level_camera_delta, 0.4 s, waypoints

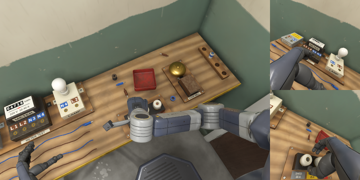R -24 742 245, 0 100 0, -12 0 99, 43, tips 15 18 124, 24 76 125, 7 77 125, -10 40 66, -21 39 59. L -336 683 89, 28 57 77, 94 -1 -34, 96, tips 15 12 123, 21 -106 124, 4 -106 125, -13 -107 122, -28 -104 102. Base. Camera 854, -2 90 43, 100 2 0

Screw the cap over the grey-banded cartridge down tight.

R520467500500500500516t501490500i500510500m500510500r500500500l501500500 L500500500500500500500 B500500500
